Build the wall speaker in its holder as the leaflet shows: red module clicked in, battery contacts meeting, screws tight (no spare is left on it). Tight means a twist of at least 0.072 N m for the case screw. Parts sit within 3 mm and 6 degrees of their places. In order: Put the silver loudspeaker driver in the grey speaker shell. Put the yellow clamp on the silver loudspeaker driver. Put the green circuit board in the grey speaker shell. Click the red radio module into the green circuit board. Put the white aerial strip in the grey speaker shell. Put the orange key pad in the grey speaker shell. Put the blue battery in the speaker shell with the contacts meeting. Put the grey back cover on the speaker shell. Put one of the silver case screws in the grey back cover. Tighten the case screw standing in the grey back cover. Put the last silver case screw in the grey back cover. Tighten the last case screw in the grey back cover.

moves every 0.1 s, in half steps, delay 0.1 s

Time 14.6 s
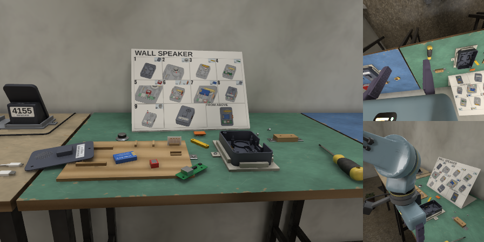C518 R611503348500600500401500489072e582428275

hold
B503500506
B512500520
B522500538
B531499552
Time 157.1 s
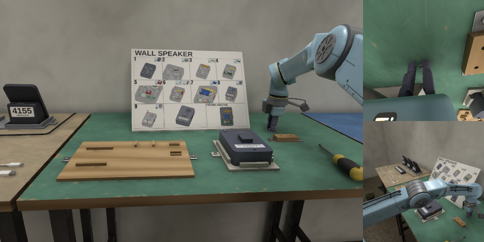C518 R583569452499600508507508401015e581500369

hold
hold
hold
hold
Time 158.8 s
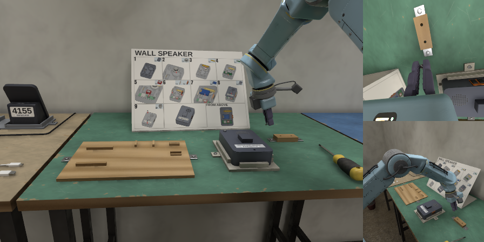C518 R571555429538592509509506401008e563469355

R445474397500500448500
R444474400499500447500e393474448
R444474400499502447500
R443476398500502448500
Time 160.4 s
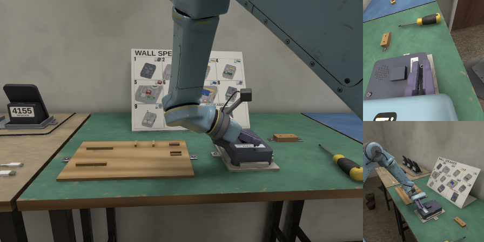C518 R548553385591541509510500401008e514465334

R500508500
R500506500
R500506500
R500508500
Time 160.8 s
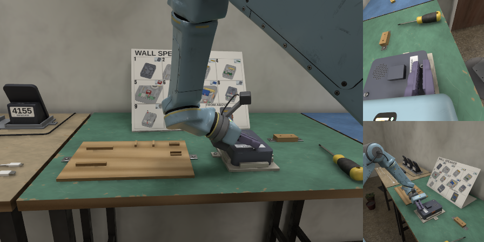C518 R548554385591541510510500401008e513466335

R500508500
hold
R500502503
R498500501500500500500
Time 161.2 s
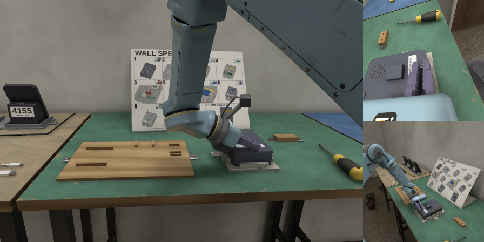C518 R549555384591541509510500401008e513467336

hold
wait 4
R498500501500498500510
R500498500498498501507
R500492500489494508500
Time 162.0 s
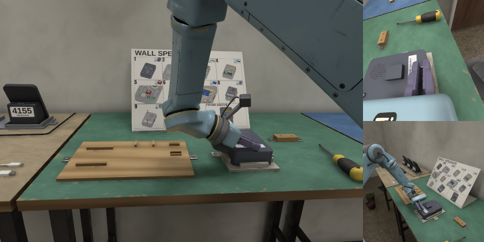C518 R549555384591541509510500401008e513467336

R501486502475488520500
R502490503460478533500
R504500502448468541500
R503506500446460545500
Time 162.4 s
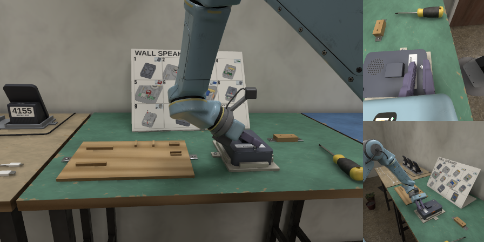C518 R549553385583555509521484404015e521460335

R501504502448454548500
R501504502454450549500
R500504500458446549500
R500502500466444548500
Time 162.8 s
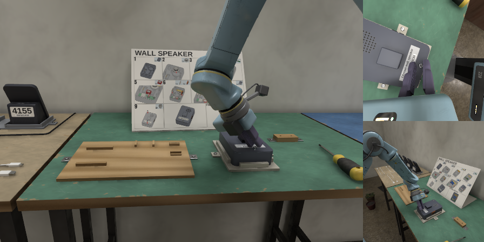C518 R549554385557582506560464429015e541450334

R498502501470444548500
R501500502476442546500
R500500503483442546500
R498500501489452540500
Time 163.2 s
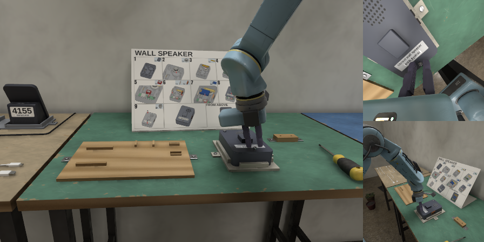C518 R549554385523597503593479471015e561446333

R500500500493466529500
R500500500497480517500
hold
hold
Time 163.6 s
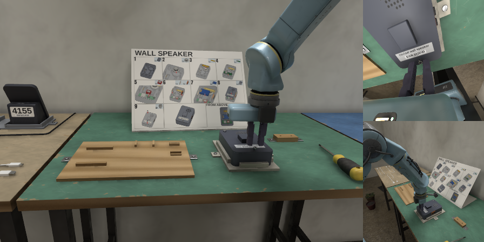C518 R549554386501600501600499498015e575446333

hold
hold
hold
R499508498498500501500
R498512497498500501497
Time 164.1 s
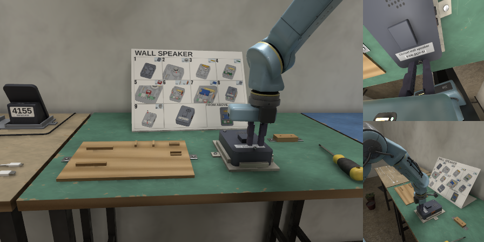C518 R549554386500600501600500499015e575446333

R497512500
R497506500500508500496
R496504498500548500500
R498502497500592500497
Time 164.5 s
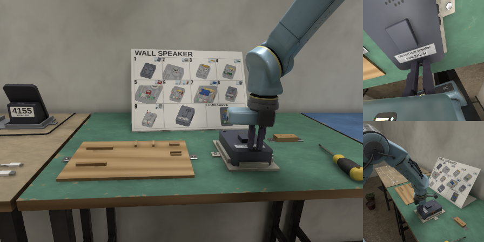C518 R548556385500600500600500496009e575447335

R497502495500610500500
R495502496500616500500
R495502496499616498500
R494502499500614497500
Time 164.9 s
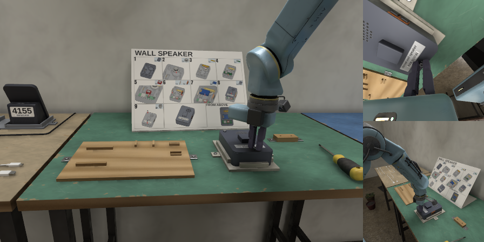C518 R548556385500600500569500428008e568445333

R493502500502616499500
R493502500502616499500
R494502502500616500500
R494500502500614500500
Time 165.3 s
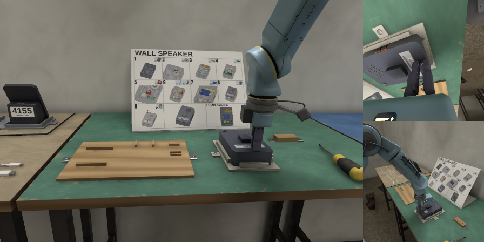C518 R547556384500600500489500401008e559445332

R493500505502616499500
R495502503502614499500
R496500505500616500500
R498500504500614500500
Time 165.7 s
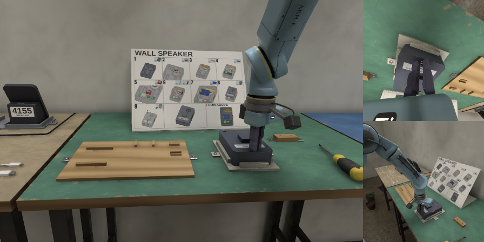C518 R546556385500600500417500444008e551445330

R498500504502616499500e449510497
R501500504502616499500
R501500504500614500500
R502500503500614500500
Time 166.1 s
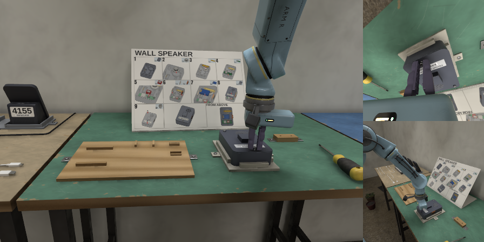C518 R546557386500600500404500528008e541447330

R502500503499614498500
R504500502500614500500
R504500502502616499500
R504500499502614499500
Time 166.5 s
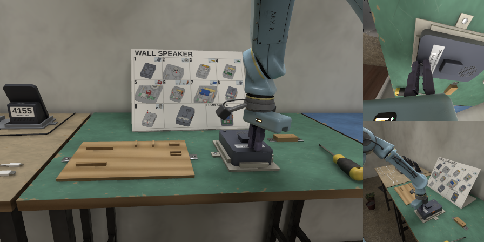C518 R546557386500600500460500592008e531450329

R504500499500614500500
R504500499500614500500
R503500498502614499500e440538498
R502500496502614499500
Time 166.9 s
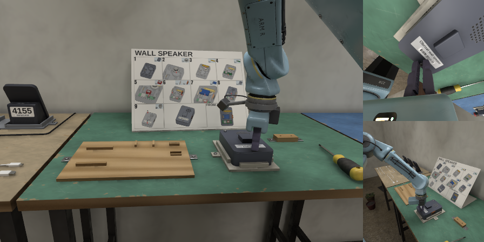C518 R547557386500600499545501589008e520456329

R502500496500612500500
R502500496500614500500
R501500494502616499500
R499500496502614499500
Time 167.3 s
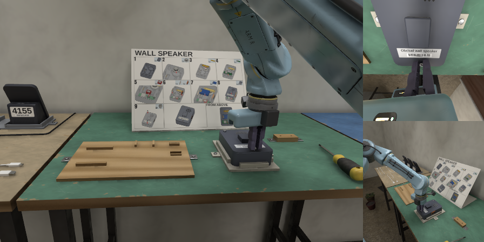C518 R548557386500600499597500524008e507465328

R499500496502612499500
R498500497500608500500
R498500497500568500500
hold
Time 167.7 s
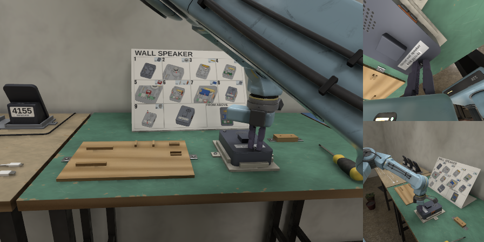C518 R548557385500600500582500443008e497477329

hold
hold
R503500500500450500505
R506500501500402500500
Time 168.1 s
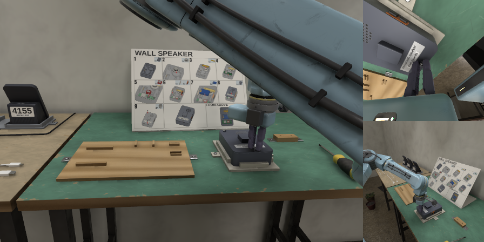C518 R548557385500600500575500434008e496479329

R505500504498384501500
R503500508497386500500
R500498507498386501500
R499498506498384501500
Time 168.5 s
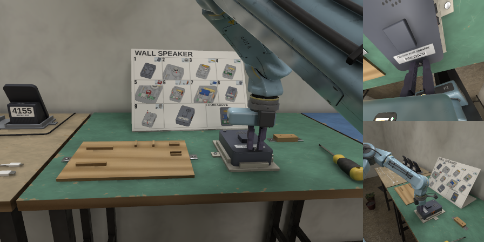C518 R548557386500600499600500508013e505467329

R497500507500384500500
R495500506498386501500
R495500503498386501500
R495500503498386501500
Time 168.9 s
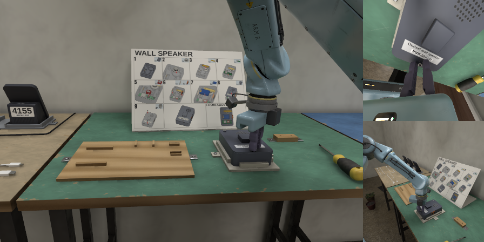C518 R548557387500600500558500582013e518457329

R493500500498386501500
R493500500498386501500
R493500497498386501500
R493500497500386500500
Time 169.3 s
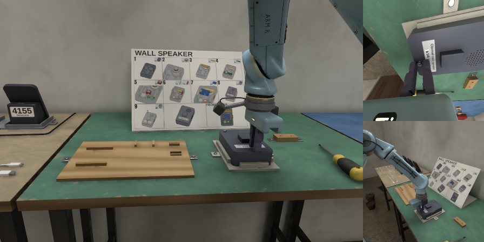C518 R546557387500600499474501597013e529451330

R497500495500386500500
R497500495498386501500
R498500494498386501500
R498498494498388501500e536490499
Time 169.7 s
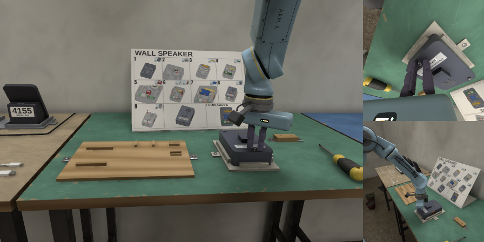C518 R545557386500600500409500542013e540447330

R500500493500386500500
R500500493500386500500
R503500493498384501500
R504500495498386501500
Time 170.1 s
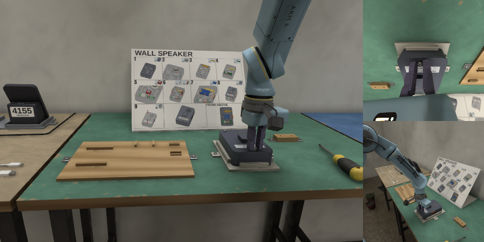C518 R545557385500600500409500458013e548445330

R505500497498386501500
R507500495501386502500
R506500498501386502500
R507500500498384501500
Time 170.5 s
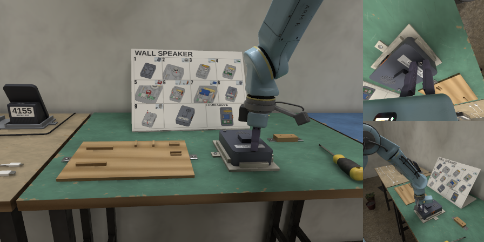C518 R546557384500600500473500404013e558444331

R506500501498386501500
R507500503500386500500
R505500504500384500500
R503500505498386501500e536508509
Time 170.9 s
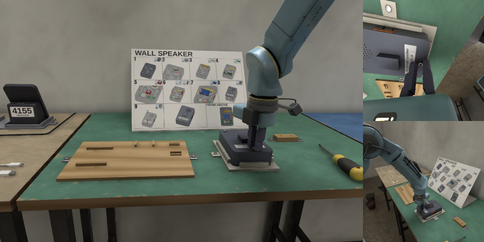C518 R548556384500600500557500418013e567445332

R502500506498386501500
R499500506500394503500
R498500504500434503500
R498500501500478500500
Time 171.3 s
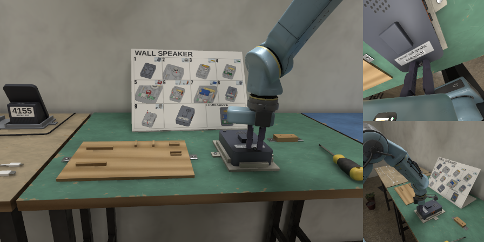C518 R548556385500600500599500489013e575447335

hold
hold
R499502498500548500495
R498502497500598500500
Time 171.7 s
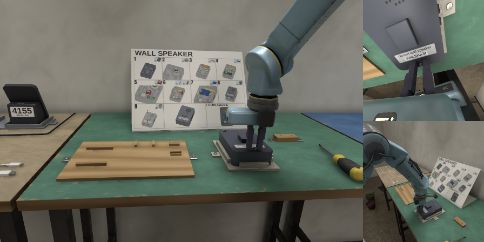C518 R548556385500600500600500499013e576447335

R495500496500616500500
R495500496500616500497
R493500497502614499500
R494500499502616499500
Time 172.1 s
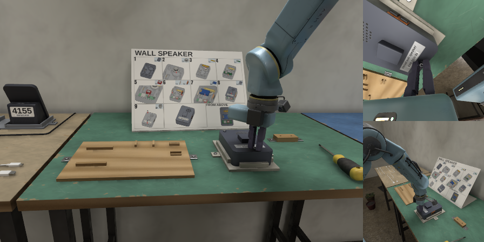C518 R548556385500600499569500428008e569446333

R493500500502616499500
R493500500500616500500
R494500502500616500500
R494500502502616499500e452500494
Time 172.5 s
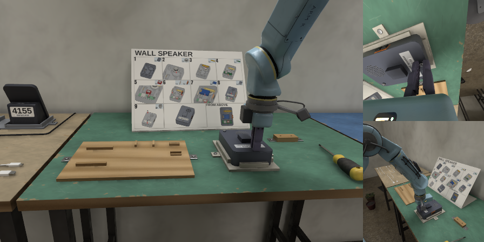C518 R547557384500600499489499401008e560445332

R495500503502616499500
R495500503502616499500
R496500505500616500500
R496500505500616500500
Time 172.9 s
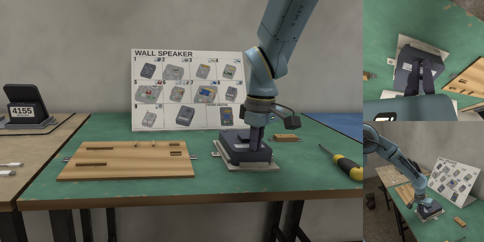C518 R546557385500600500417500444008e551445331

R499500506502616499500
R499500506502616499500
R502500506502616499500
R503500505500616500500e449516497
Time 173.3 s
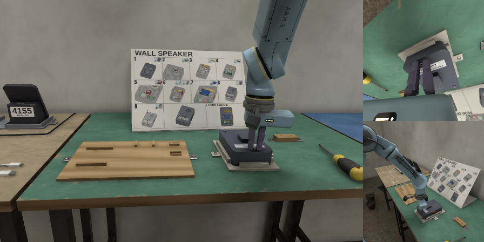C518 R546557385500600500404500528008e542447330

R503500505500616500500
R502500503502614499500
R504500502502614499500
R506500501500612500500
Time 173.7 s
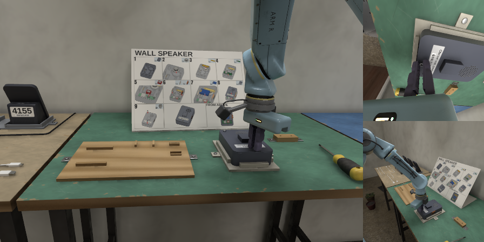C518 R546557386500600500461500592008e530450329

R506500501500614500500
R504500499502614499500
R503500498502614499500
R502498496502614499500
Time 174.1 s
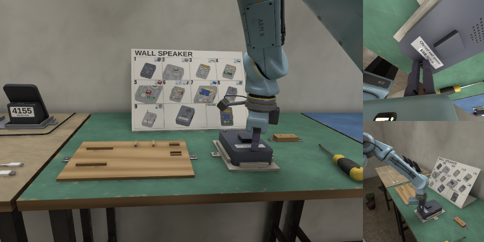C518 R547557386500600500544500590008e520456329

R502498496500616500500
R502500496500616500500
R502500496502614499500
R499500496502614499500
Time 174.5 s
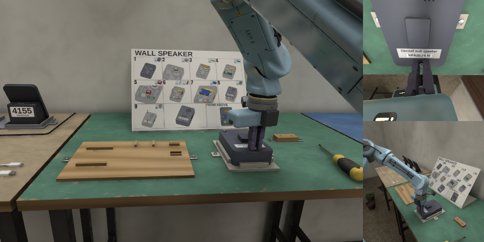C518 R548557386500600499597500523008e508465329

R499500496502614499500
R498500497502608499500
R498500497500566500500
R499500498500524500500
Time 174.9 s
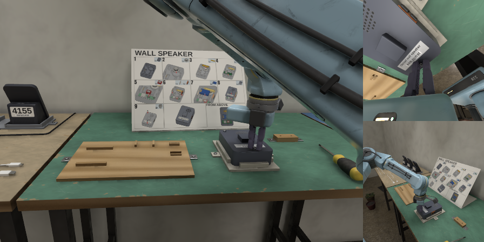C518 R548557385500600500582500443008e497477329

hold
hold
R503500500500450500505
R506500501498400501500
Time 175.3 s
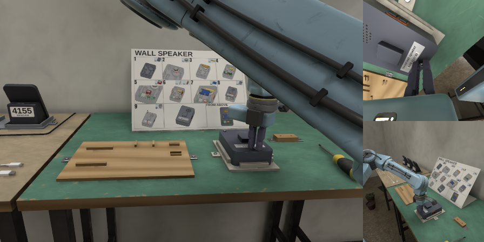C518 R548557385500600500575500434008e496478329

R505498504498384501500
R503500508500386500500
R500500507500384500500
R499500506498384501500
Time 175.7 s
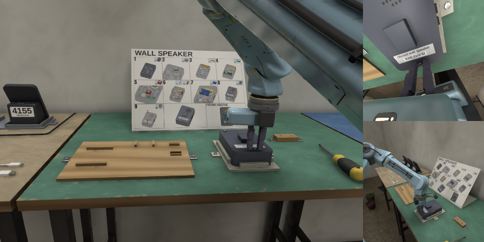C518 R548557386500600500600500508013e506467329

R496500505498386501500
R496500505498386501500
R495498503498386501500
R492498503500386500500
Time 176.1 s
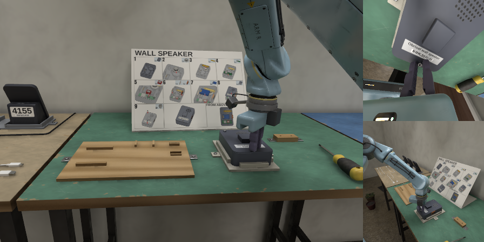C518 R548557387500600500558500582013e518457329

R492500503500386500500
R493500500498386501500
R494500499498386501500
R495500496500386500500e537484501
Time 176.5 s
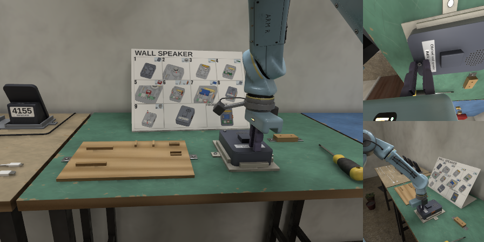C518 R546557387500600500475500597013e530451329

R495500493499386498500
R495500493499384498500
R498500494498384501500
R498500494498386501500
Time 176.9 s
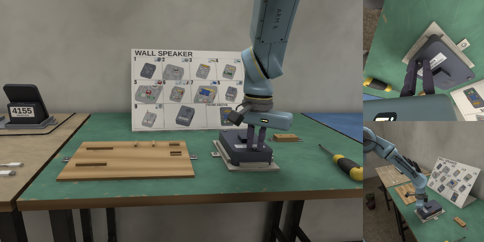C518 R545557386501600500409501542013e538447330

R500500493498386501500
R500500493498386501500
R503500493500388500500
R504500495500386500500
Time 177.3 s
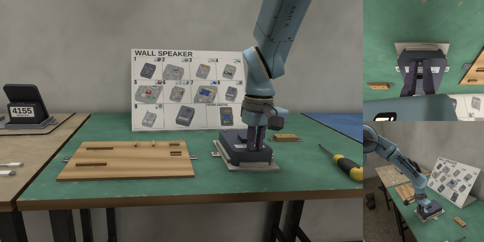C518 R545557385500600499409500458013e548445330

R505500497498386501500
R506500498500388503500
R506500498500386503500
R507500500500386500500
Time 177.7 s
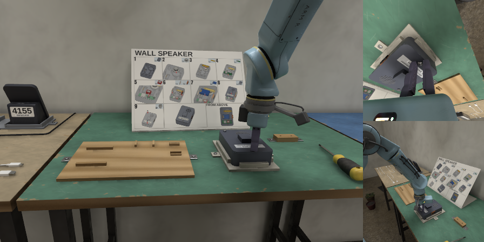C518 R546557384500600499474499403013e558445331

R506500501500386500500
R506500501498386501500
R507500503498386501500e536506506
R505500507501386502500
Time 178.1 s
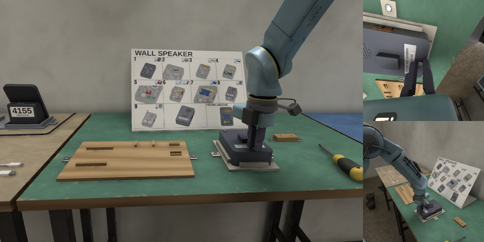C518 R548556384500600499557499418013e567445333

R500500507501386502500
R499500506498394501500
R498500504498432501500
hold
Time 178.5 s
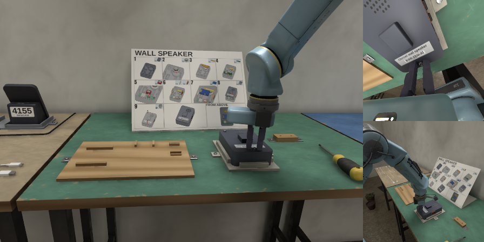C518 R548556385500600500599500488013e575447335

R499500498500498500500
hold
R499502498500508500495
R499502498500550500500
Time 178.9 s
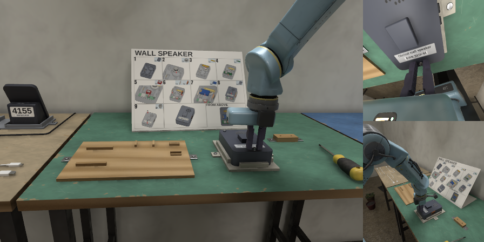C518 R548556385500600500600500499013e576448335

R498502497500592500500
R496502498500612500500
R496502498500616500500
R496502498502616499497
